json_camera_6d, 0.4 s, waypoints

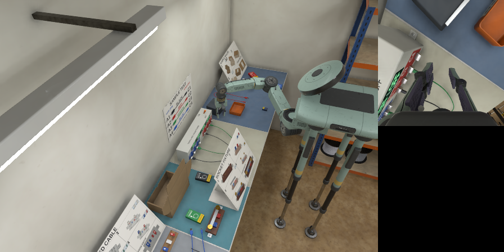R 246 -90 2073, 8 71 70, 98 -17 7, 36. Base. Camera 1517, -8 -71 -70
{"arm": {"position": [0.246, -0.090, 2.073], "rotation": [-0.166, -0.679, 0.715, 0.983, -0.171, 0.066], "gripper": 0.036}, "base": [0.000, 0.000, 0.000]}

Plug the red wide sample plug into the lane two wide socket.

{"arm": {"position": [0.309, -0.153, 2.130], "rotation": [0.379, -0.668, 0.641, 0.922, 0.216, -0.321], "gripper": 0.036}, "base": [0.000, 0.000, 0.000]}
